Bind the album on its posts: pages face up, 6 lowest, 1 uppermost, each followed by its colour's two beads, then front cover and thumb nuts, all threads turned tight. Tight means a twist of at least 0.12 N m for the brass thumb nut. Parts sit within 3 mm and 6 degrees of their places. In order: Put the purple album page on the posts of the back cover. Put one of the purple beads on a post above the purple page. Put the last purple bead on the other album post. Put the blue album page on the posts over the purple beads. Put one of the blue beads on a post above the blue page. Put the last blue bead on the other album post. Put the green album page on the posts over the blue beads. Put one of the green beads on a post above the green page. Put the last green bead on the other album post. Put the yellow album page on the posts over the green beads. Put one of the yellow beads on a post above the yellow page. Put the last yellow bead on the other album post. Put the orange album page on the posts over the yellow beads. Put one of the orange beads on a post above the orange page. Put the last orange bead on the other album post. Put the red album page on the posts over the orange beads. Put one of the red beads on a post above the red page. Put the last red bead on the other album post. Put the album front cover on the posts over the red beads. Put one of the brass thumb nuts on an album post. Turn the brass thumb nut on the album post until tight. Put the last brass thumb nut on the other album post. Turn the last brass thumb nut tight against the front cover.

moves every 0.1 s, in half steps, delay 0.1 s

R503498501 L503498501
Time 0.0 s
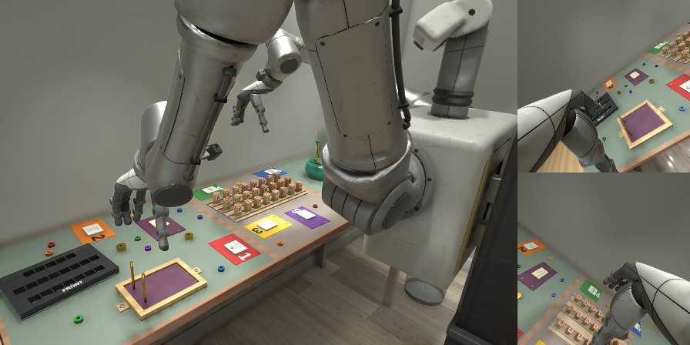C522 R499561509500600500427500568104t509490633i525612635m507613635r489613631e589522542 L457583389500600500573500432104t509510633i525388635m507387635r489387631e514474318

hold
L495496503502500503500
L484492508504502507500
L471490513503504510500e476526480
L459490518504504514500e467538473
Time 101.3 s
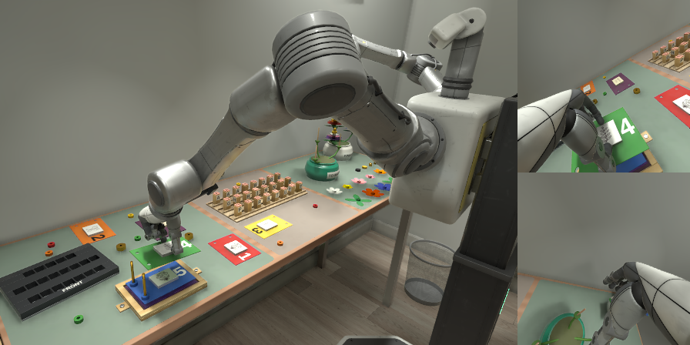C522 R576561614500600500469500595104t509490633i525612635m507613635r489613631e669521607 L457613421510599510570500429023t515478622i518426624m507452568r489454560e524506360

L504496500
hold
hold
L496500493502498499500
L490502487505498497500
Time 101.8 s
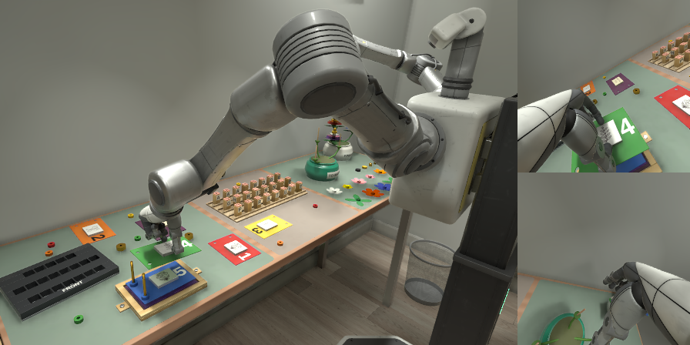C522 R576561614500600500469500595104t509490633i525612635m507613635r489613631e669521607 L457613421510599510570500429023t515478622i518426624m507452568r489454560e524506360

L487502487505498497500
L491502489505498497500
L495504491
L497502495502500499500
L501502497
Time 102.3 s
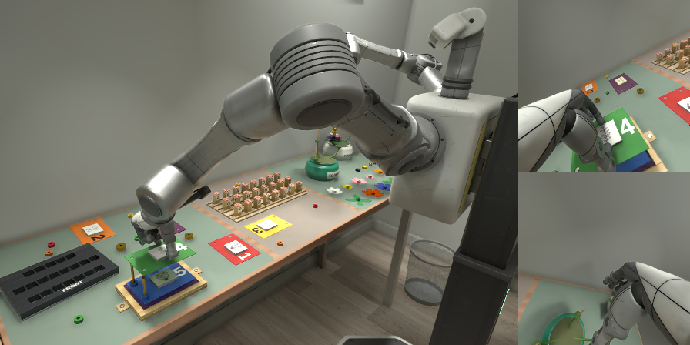C522 R576561614500600500469500595104t509490633i525612635m507613635r489613631e669521607 L455614419513598514571501430023t515478622i518426624m507452568r489454560e523510359

L502502499
L503504498
L503502498
L502502499
L502504499
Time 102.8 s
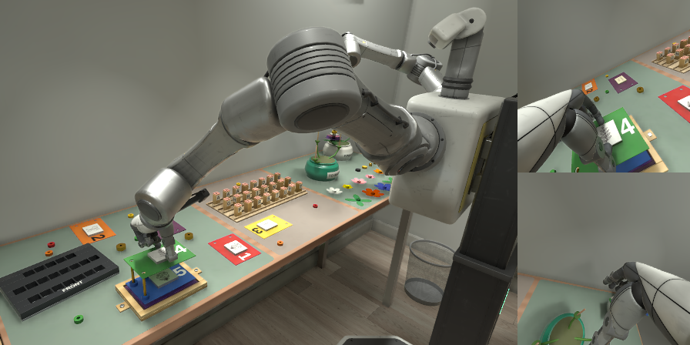C522 R576561614500600500469500595104t509490633i525612635m507613635r489613631e669521607 L454616418513598515571501430023t515478622i518426624m507452568r489454560e522511359

L502504499
L502502499
hold
hold
L504498500
hold
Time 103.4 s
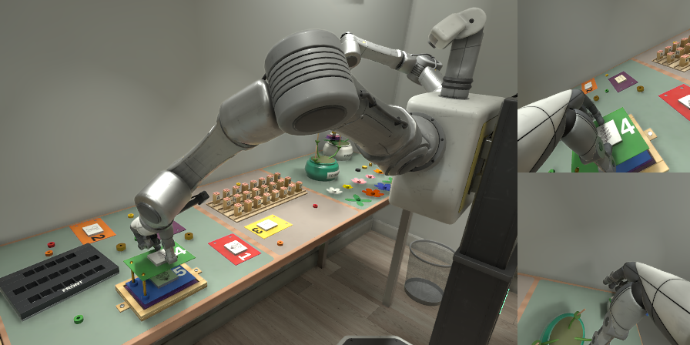C522 R576561614500600500469500595104t509490633i525612635m507613635r489613631e669521607 L454617418513598514571501430023t515478622i518426624m507452568r489454560e522511359

L502500499
L502504499
L502508499
L502514499
L503520498
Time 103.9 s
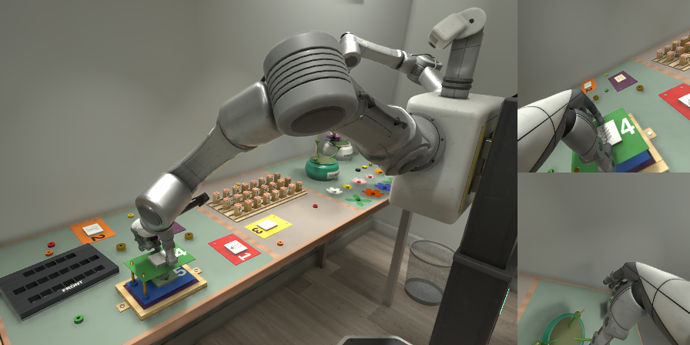C522 R576561614500600500469500595104t509490633i525612635m507613635r489613631e669521607 L454618418513598515571501430023t515478622i518426624m507452568r489454560e521512359

L503524498
L502526499
L502526499
L502522499
L502518499
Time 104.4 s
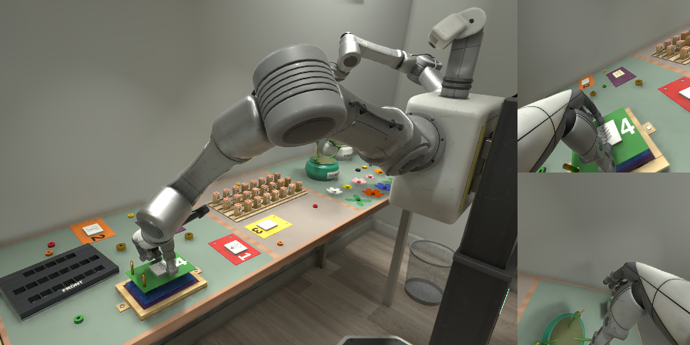C522 R576561614500600500469500595104t509490633i525612635m507613635r489613631e669521607 L454626418513598514571501430023t515478622i518426624m507452568r489454560e518516360

L503514498
L503508498
L502502499
L502500499
hold
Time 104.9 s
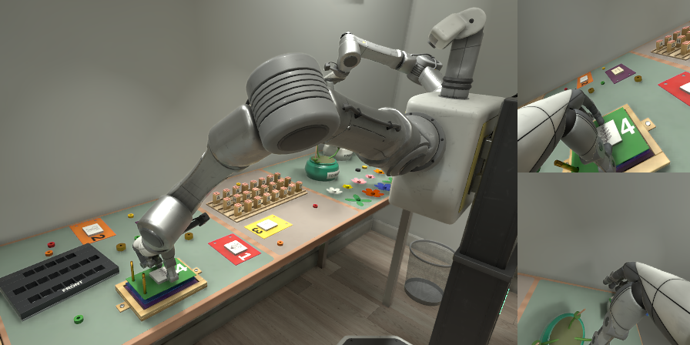C522 R576561614500600500469500595104t509490633i525612635m507613635r489613631e669521607 L454629419513598514571501430023t515478622i518426624m507452568r489454560e517518360

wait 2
Lt501495499i501505498
Lt500501500i500501500
L502498499i500499500
Lt500501500
Lt500501500i500498500
L503496498t499504501i499493500m500501505r500501504
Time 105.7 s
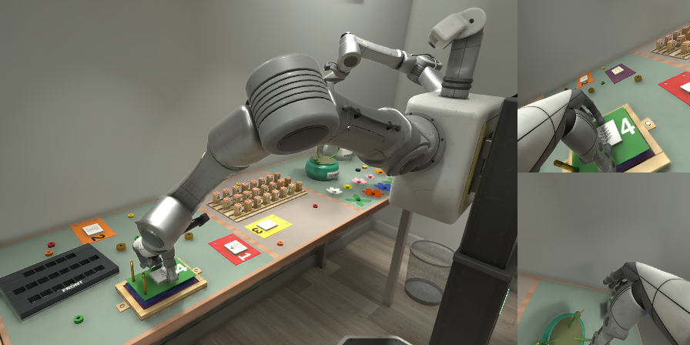C522 R576561614500600500469500595104t509490633i525612635m507613635r489613631e669521607 L454630419513598514571501430024t515479622i518425624m507452568r489454560e517518360

L503480498t499505502i499492499m500502508r500501506
L502460499t500503501m500502508r500500507
L502434499t500500499i499498500m500500506r500501506
L497420495m500499504r500501505
L474430476502498499500t500499499
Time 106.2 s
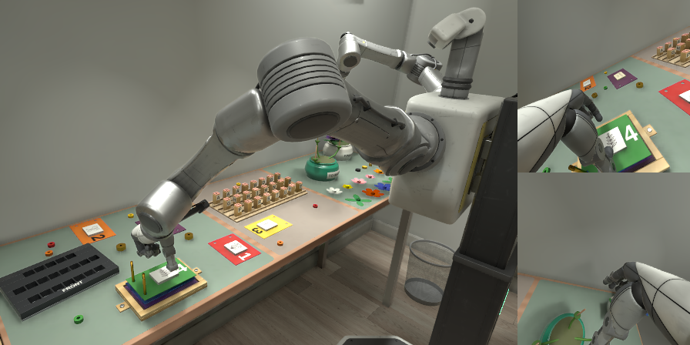C522 R576561614500600500469500595104t509490633i525612635m507613635r489613631e669521607 L454619418513598514571501430031t514482623i516417623m507454578r489456569e520514359

L448456456
L431496446502500496500m500500501
L424528438502500496500
L423542437
L424544436502498499500
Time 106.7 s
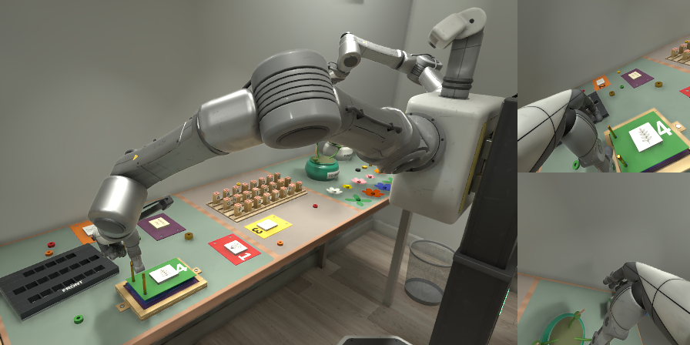C522 R576561614500600500469500595104t509490633i525612635m507613635r489613631e669521607 L438616405515597517572501431030t514482622i516417624m507453580r489456571e517517360

L427544436
L429542440500498500500
L436540447e453590535
L448536456e463588531
L469528467497498499500e474568527
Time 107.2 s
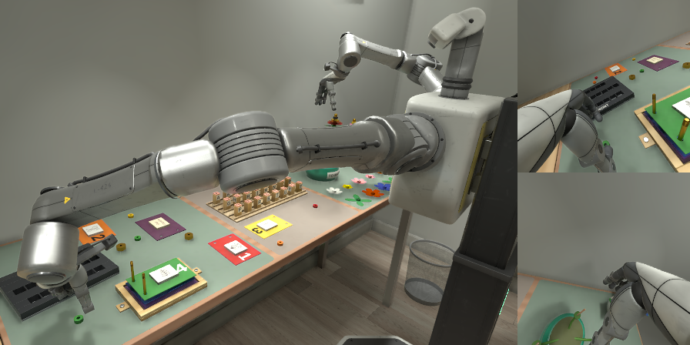C522 R576561614500600500469500595104t509490633i525612635m507613635r489613631e670521607 L418628390516597518572501431030t514482622i516417624m507453580r489456571e503538369

L484518481e485544521
Re496498500 L495508491498498501500e492526510
L500502496e499514505
L502502499e498510501
L502500499e502510499
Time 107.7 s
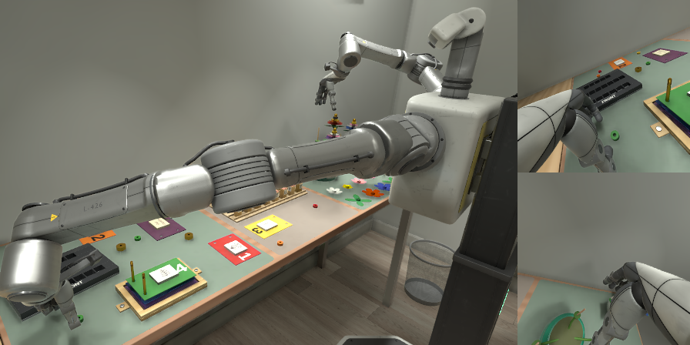C522 R576561614500600500469500595104t509490633i525612635m507613635r489613631e670521607 L415632386517597518573500432030t514482622i516417624m507453580r489456571e500549372

hold
hold
hold
L508502505t500498500i500501500
L511506507t501495500i501505500
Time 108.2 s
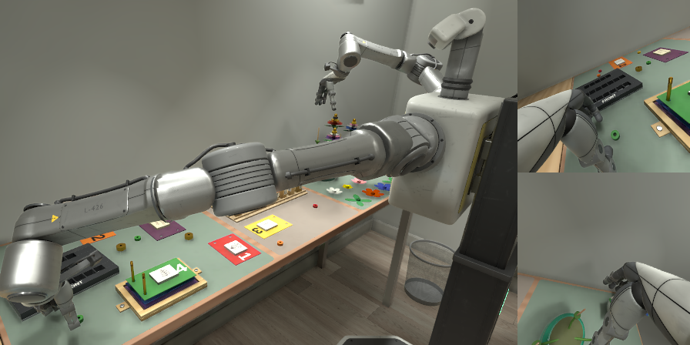C522 R576561614500600500469500595104t509490633i525612635m507613635r489613631e670521607 L414633386516597518573500432030t514482622i516417624m507453580r489456571e500549372

L512510509t501492500i501508500
L513512511t501490500i501510500e507506491
L511512510t501492500i500505500e507512491
L509512507t501497500i501505500
L506508506i500502500
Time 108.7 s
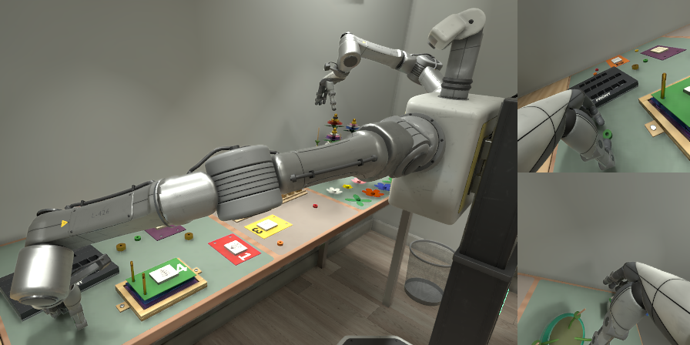C522 R576561614500600500469500595104t509490633i525612635m507613635r489613631e670521607 L417637389517597518573500432014t516470622i517427624m507453580r489456571e502550369

L504504502t500497499i501505499m500500499r500500499
Lt500499500i500501500m499500500r500500501
Lt500498499i500503499r500500501
Lt500500501i500499500m500500501
hold
Lt500499500i500501500
Lt501496500i500504501e502508499
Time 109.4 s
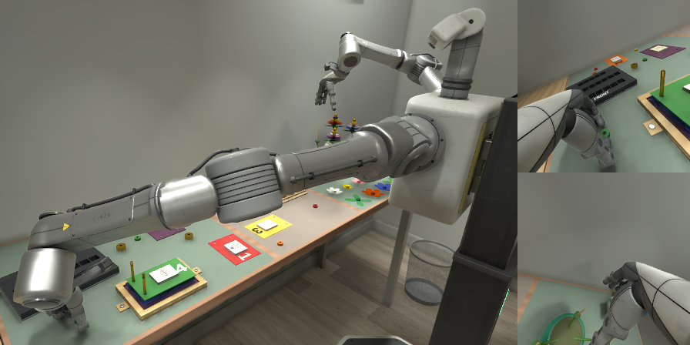C522 R576561614500600500469500595104t509490633i525612635m507613635r489613631e670521607 L417638389517597518573500432011t516469623i518430623m507453580r489456572e502551369

Lt501494500
Li501505500
Lt501495500i501506500
Lt501494500i501506500
Lt500499499i500501499
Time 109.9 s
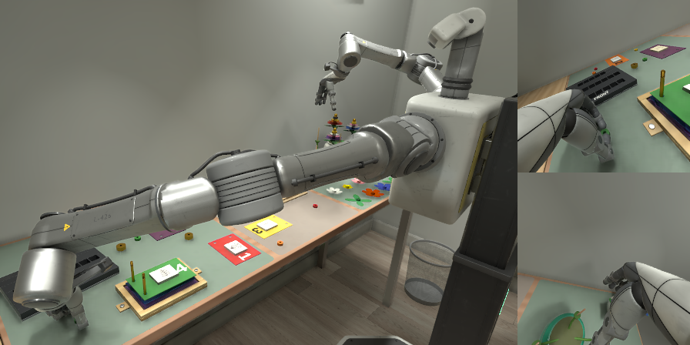C522 R576561614500600500469500595104t509490633i525612635m507613635r489613631e670521607 L417638389517597518573500432002t517463623i519436625m507453580r489456572e502551369

Lt500496498i500503497m500500498r500500498
L503496501m500500497r500500497
L503486501t500495499i500504499m500500496r500500497
Re496500500 L505474501m500500496r500500497e507492491
L517458506500510500500r500500497e514488480
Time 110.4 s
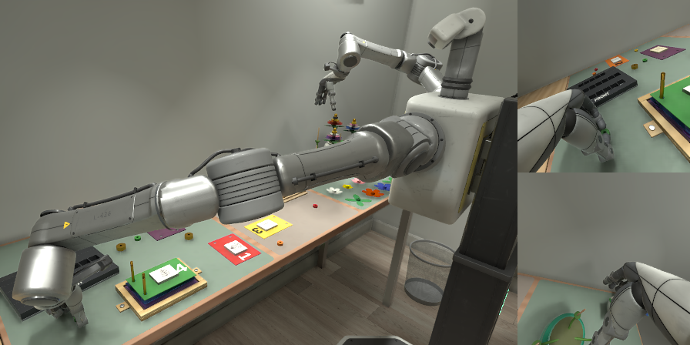C522 R576561614500600500469500595104t509490633i525612635m507613635r489613631e670521607 L417636389516597518573500432002t517462623i519436624m507453577r489456569e503550368

L530446512501522502500i501505498m500499497r500499497e515474482
L552440520501530502500
L571442530500534500500
L583444534501538497500
L587448532501538497500
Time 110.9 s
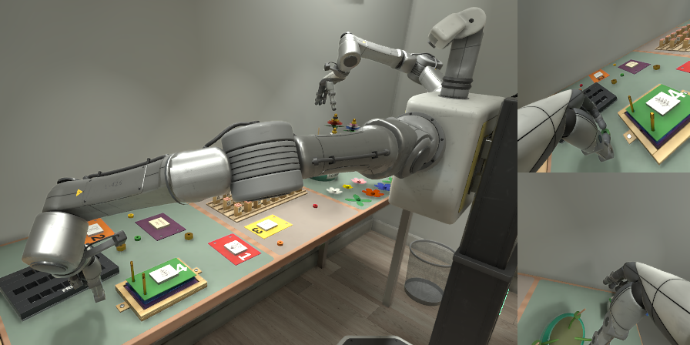C522 R576561614500600500469500595104t509490633i525612635m507613635r489613631e670521607 L430623394519597513555500416002t518462623i519436625m507452573r489455565e508538362

L578456530502534499500
L566464526502528499500
L548476518501522497500
L532486511501514497500
L518494508
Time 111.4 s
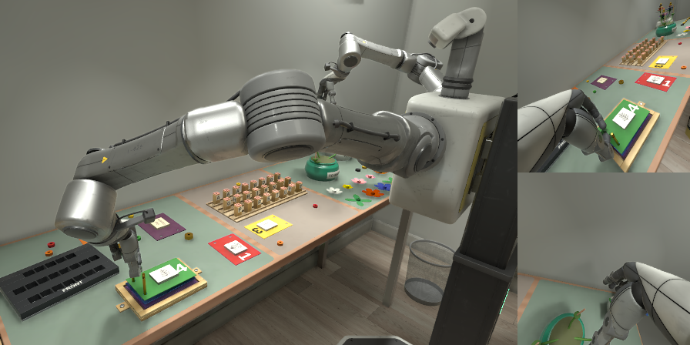C522 R576561614500600500469500595104t509490633i525612635m507613635r489613631e670521607 L447614401522597507531500405002t518462623i519436625m507452573r489455565e514523361

L511498503502502499500
hold
hold
hold
L503504501502500499500
L502508499502500496500
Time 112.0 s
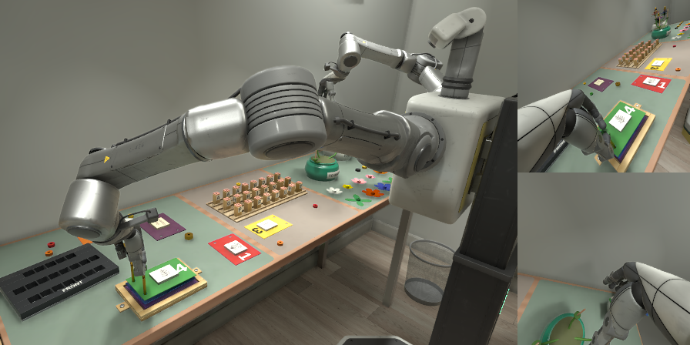C522 R576561614500600500469500595104t509490633i525612635m507613635r489613631e670521607 L448614402523597508529500404002t518462623i519436625m507452573r489455565e514522361

L502508499
L503506501
L504504500
L504502500
L503502501
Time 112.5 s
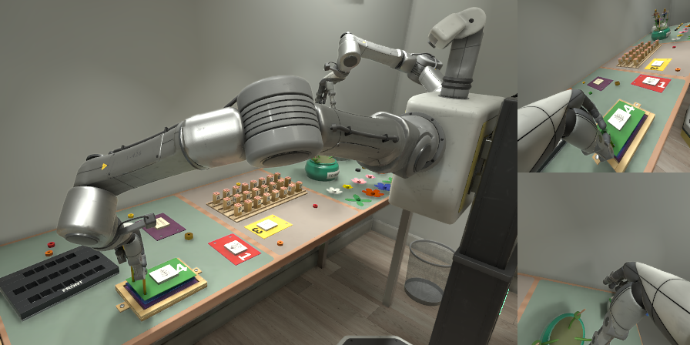C522 R576561614500600500469500595104t509490633i525612635m507613635r489613631e670521607 L448616402525596509529501404002t518462623i519436625m507452573r489455565e513524361

L503504501
L502510499
L502516499
L503522501
L504528500
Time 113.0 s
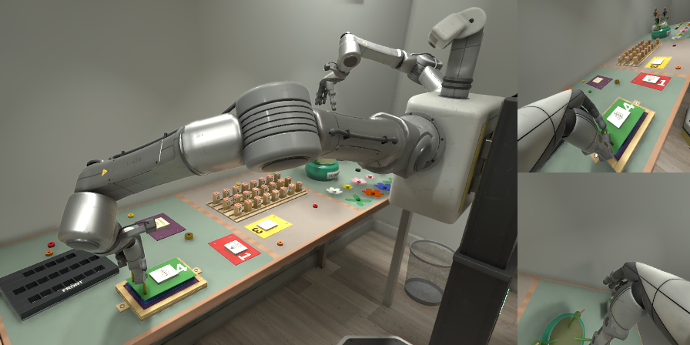C522 R576561614500600500469500595104t509490633i525612635m507613635r489613631e670521607 L448619402525596509529501404002t518462623i519436625m507452573r489455565e513527361

L504532500
L503532501
L502526499
L502518499
L504510500
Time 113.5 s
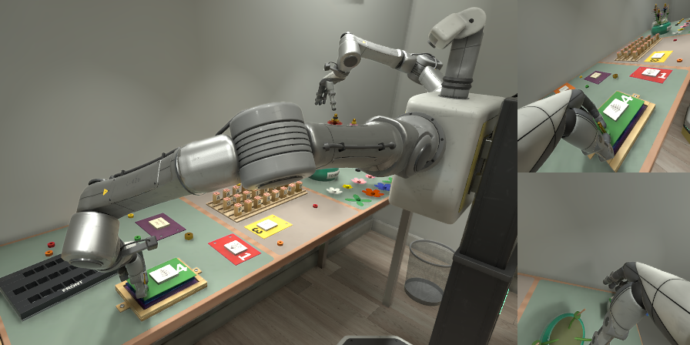C522 R576561614500600500469500595104t509490633i525612635m507613635r489613631e670521607 L448628402525596509529501404002t518462623i519436625m507452573r489455565e511533360

L504504500
hold
L503498501t500496498
hold
hold
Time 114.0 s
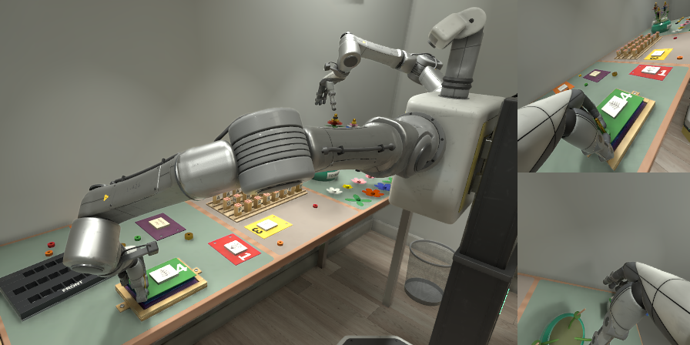C522 R576561614500600500469500595104t509490633i525612635m507613635r489613631e670521607 L448630401525597509529501404002t517462623i519436625m507452573r489455565e511534360

L503498501t500497499i501504498
L503500501t500499500i500501500
Lt500501500i500499500
hold
Lt500501500i500498500
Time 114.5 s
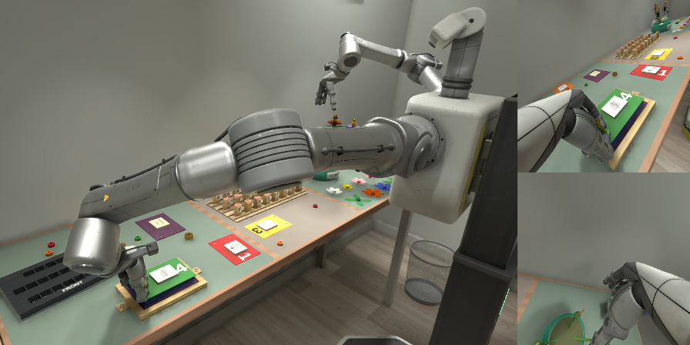C522 R576561614500600500469500595104t509490633i525612635m507613635r489613631e670521607 L448630402525597509529501404002t517463623i519436624m507452573r489455565e511535360

L502494499t500502500i500498500
L503480498t499503500i499496500
L503462501t499506500i499494500m500500503r500501503
L504440502t499507500i499493500m500501505r500501504
L499428510i499495499m500501505r500501505
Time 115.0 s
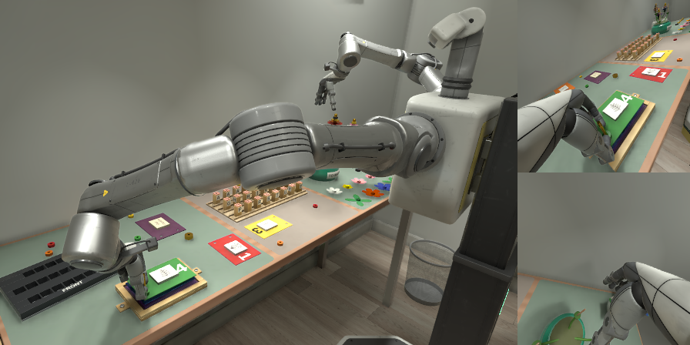C522 R576561614500600500469500595104t509490633i525612635m507613635r489613631e670521607 L448626402525597509529501404008t517466623i518432624m507452574r489455566e512532360

L484442540m500500504
L469470572
L461496591501502502500r500500501
L459508595e463562527
L460512594499500503500
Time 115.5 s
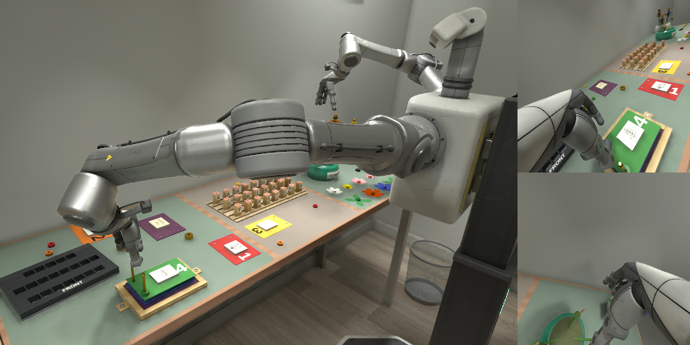C522 R576561614500600500469500595104t509490633i525612635m507613635r489613631e669521607 L442615415525597508529501404016t516472623i517426623m507453580r489456571e509533362

L460512594
L461512595
L461514595
L460516594
L462516592499500503500
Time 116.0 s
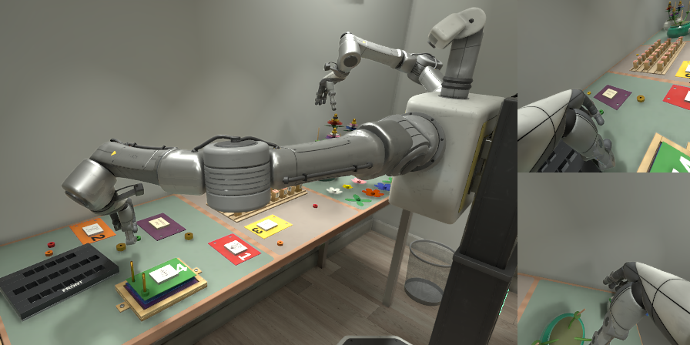C522 R576561614500600500469500595104t509490633i525612635m507613635r489613631e670521607 L431619438525597508528501404016t516472623i517426623m507453580r489456571e498549375

L463520590e461542586
L465526586e465536590
L473534567
L483538545
L493534523
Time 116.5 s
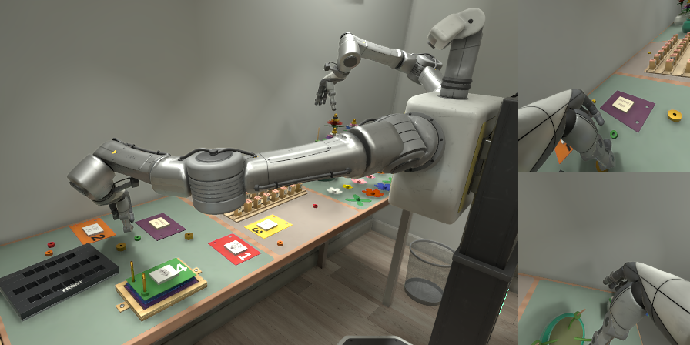C522 R576561614500600500469500595104t509490633i525612635m507613635r489613631e670521607 L421625462524597508528500404016t516472623i517426623m507453580r489456571e489561397

L500524507499500503500
L502514499
L503506498
hold
L503500501
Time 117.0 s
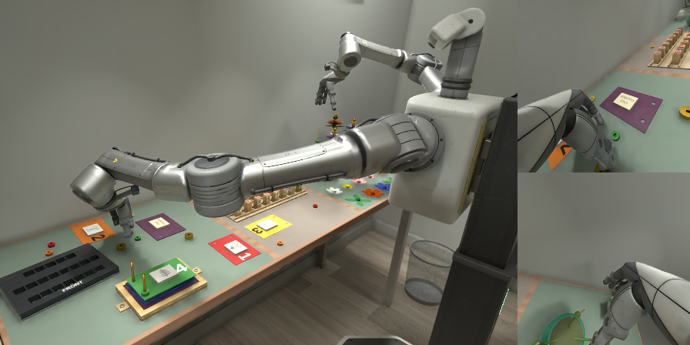C522 R576561614500600500469500595104t509490633i525612635m507613635r489613631e670521606 L418632467524597507528500404016t516472623i517426623m507453580r489456571e488565401

hold
hold
hold
L509500499t500497499i500503500
L514506501i500502499
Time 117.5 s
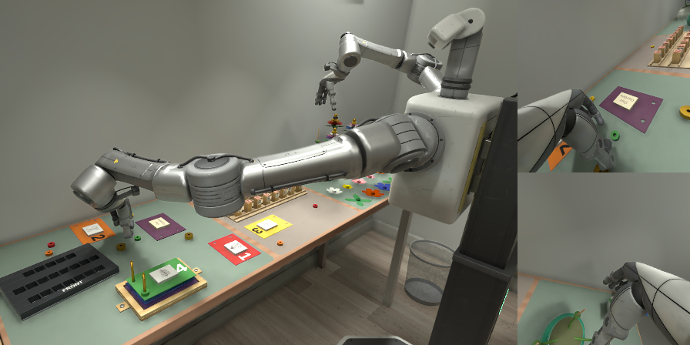C522 R576561614500600500469500595104t509490633i525612635m507613635r489613631e670521606 L419633467523597507528500404016t516472623i517426623m507453580r489456571e488565402

L517512501t501494498i501505498m500500498r500500498
L517514501t500499500i500502500m500500501r500500501
L513512502499500503500t500498500i500502500m499500500r499500500
L510510501t500502501i500499501m500500501r500500501
L507508500500500500500
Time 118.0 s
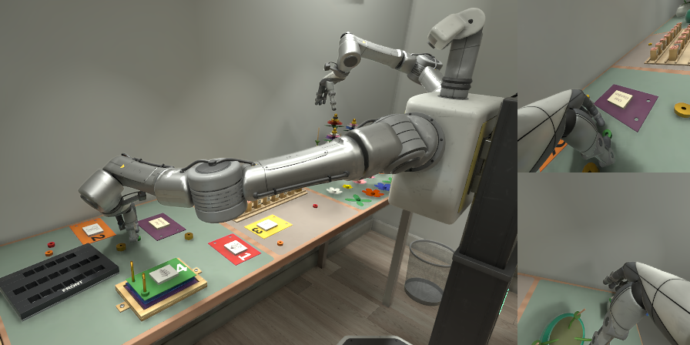C522 R576561614500600500469500595104t509490633i525612635m507613635r489613631e670521606 L422637467522597507528500404010t517467622i518430623m507453580r489457571e489566398

L504504500m500500501
hold
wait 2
Lt501497500i500503500
L504498502t501495500i500504500
Li500504500
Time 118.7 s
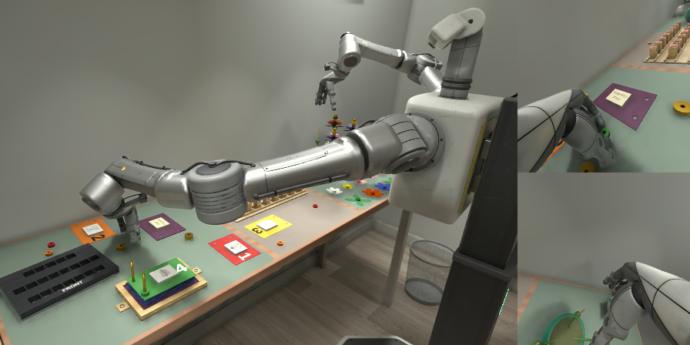C522 R576561614500600500469500595104t509490633i525612635m507613635r489613631e670521606 L422638467523597507528500404010t517468622i518431623m507453580r489456571e489567398

Lt501495500i501504500
Lt501496500i501504500
Lt501496500i501505500
Lt501495500i500504500
Lt500499499i500501499
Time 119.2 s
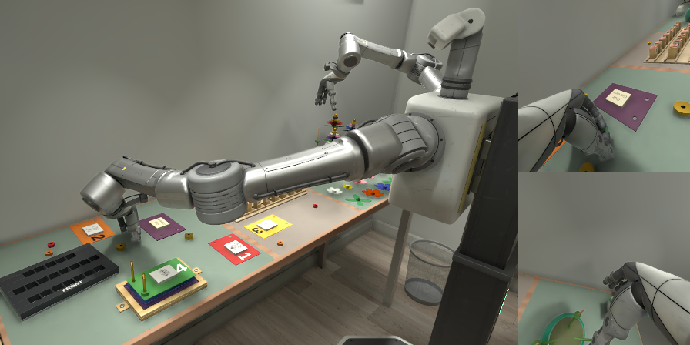C522 R576561614500600500469500595104t509490633i525612635m507613635r489613631e670521606 L422638468523597507528500404001t518462622i519435624m507453580r489456571e489567398

Lt500497498i500503498m500500497r500500498
Lr500500497
L502492499t500496499i500504499m500500496r500500497
L503480498m500500497r500500497
L507468491500504500500
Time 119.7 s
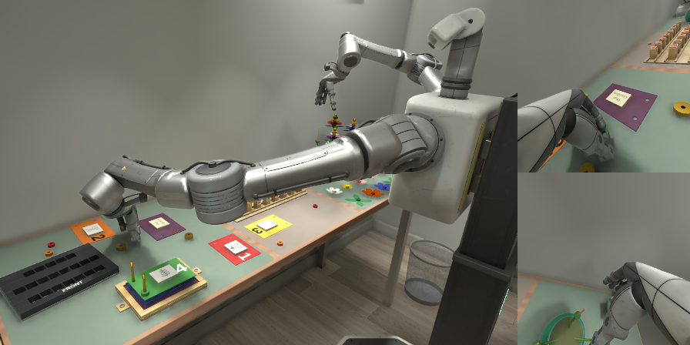C522 R576561614500600500469500595104t509490633i525612635m507613635r489613631e670521606 L422637468523597507528500404002t518462622i519435624m507453577r489456568e489567398

L510456478500514500500m500500497r500499498
L516450456500524500500
L522452431500530500500
L527460412500536500500e506474475
L530462405499538498500
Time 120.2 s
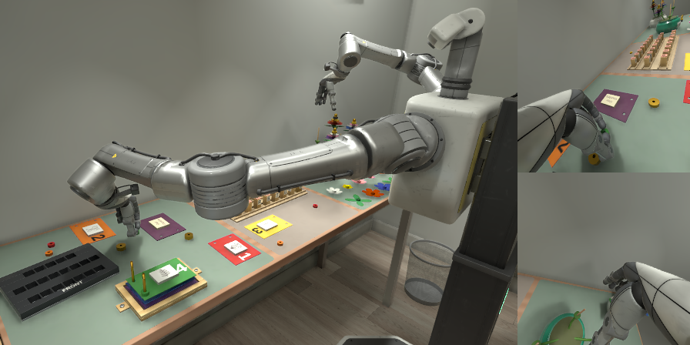C522 R576561614500600500469500595104t509490633i525612635m507613635r489613631e670521606 L425627458523597503513500401001t518462622i518435624m507453573r489455566e490561393

L531466403499538498500
L529468401499538498500
L530468403499538498500
L532468402499538498500
L530470410499534498500
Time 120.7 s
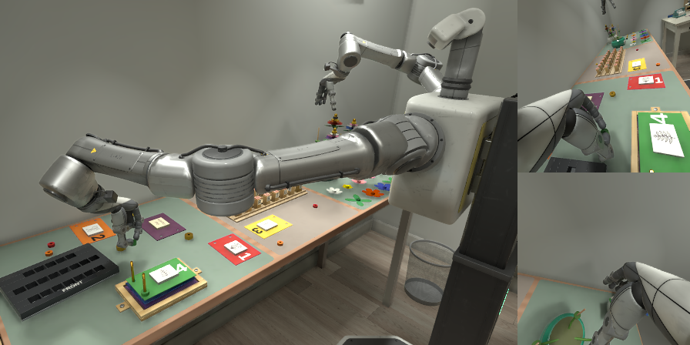C522 R576561614500600500469500595104t509490633i525612635m507613635r489613631e670521606 L433618429522597494474500403001t518462622i518435624m507453573r489455566e493555384

L526476422498530497500
L521484441498524497500e500488500
L514490461499516498500
L510494478499508498500t500496499i501505498r500500499
L507500489
